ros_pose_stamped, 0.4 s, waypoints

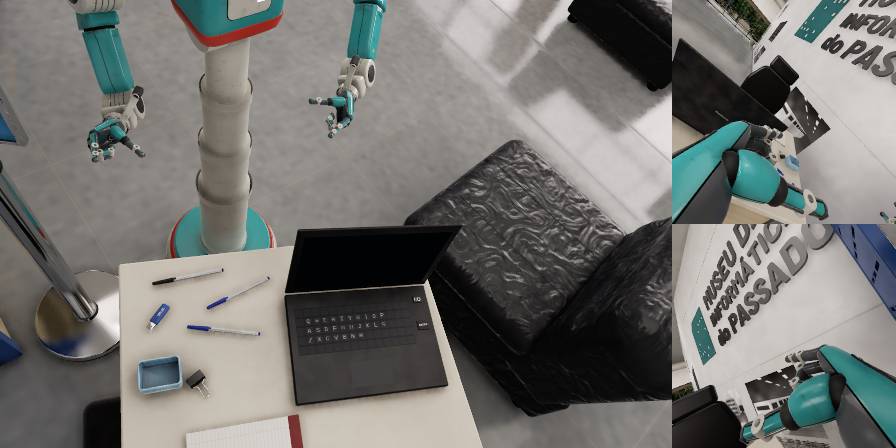R 159 -302 305, 100 0 8, -3 -92 39, 47, tips 10 -8 81, 10 69 82, 4 29 49, -7 26 44, -14 26 40. L 258 50 313, -8 -99 8, -98 10 19, 47, tips 10 8 81, 10 -69 82, 4 -29 49, -7 -26 44, -14 -26 39. Camera 678 -427 994, -28 45 -85, 60 77 21
right_pose: {position: {x: 0.1592, y: -0.3024, z: 0.3047}, orientation: {x: 0.665, y: 0.135, z: 0.720, w: 0.146}}
right_gripper: {position: 0.0470}
right_thumb: {thumb_x: 0.0100, thumb_y: -0.0077, thumb_z: 0.0812}
right_index: {index_x: 0.0098, index_y: 0.0694, index_z: 0.0818}
right_middle: {middle_x: 0.0039, middle_y: 0.0289, middle_z: 0.0492}
right_ring: {ring_x: -0.0065, ring_y: 0.0262, ring_z: 0.0435}
right_little: {little_x: -0.0144, little_y: 0.0259, little_z: 0.0395}
left_pose: {position: {x: 0.2576, y: 0.0502, z: 0.3127}, orientation: {x: 0.505, y: -0.455, z: 0.443, w: 0.584}}
left_gripper: {position: 0.0471}
left_thumb: {thumb_x: 0.0100, thumb_y: 0.0078, thumb_z: 0.0812}
left_index: {index_x: 0.0098, index_y: -0.0694, index_z: 0.0818}
left_middle: {middle_x: 0.0037, middle_y: -0.0291, middle_z: 0.0494}
left_ring: {ring_x: -0.0067, ring_y: -0.0263, ring_z: 0.0439}
left_little: {little_x: -0.0143, little_y: -0.0255, little_z: 0.0394}

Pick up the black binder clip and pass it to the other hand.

right_pose: {position: {x: 0.1639, y: -0.3057, z: 0.3043}, orientation: {x: 0.670, y: 0.136, z: 0.715, w: 0.145}}
right_gripper: {position: 0.0471}
right_thumb: {thumb_x: 0.0098, thumb_y: -0.0076, thumb_z: 0.0813}
right_index: {index_x: 0.0097, index_y: 0.0694, index_z: 0.0821}
right_middle: {middle_x: 0.0040, middle_y: 0.0285, middle_z: 0.0496}
right_ring: {ring_x: -0.0063, ring_y: 0.0261, ring_z: 0.0442}
right_little: {little_x: -0.0143, little_y: 0.0260, little_z: 0.0395}
left_pose: {position: {x: 0.3350, y: -0.0634, z: 0.3469}, orientation: {x: 0.416, y: -0.615, z: 0.522, w: 0.419}}
left_gripper: {position: 0.0470}
left_thumb: {thumb_x: 0.0099, thumb_y: 0.0076, thumb_z: 0.0814}
left_index: {index_x: 0.0097, index_y: -0.0694, index_z: 0.0821}
left_middle: {middle_x: 0.0036, middle_y: -0.0284, middle_z: 0.0496}
left_ring: {ring_x: -0.0068, ring_y: -0.0264, ring_z: 0.0441}
left_little: {little_x: -0.0142, little_y: -0.0259, little_z: 0.0399}
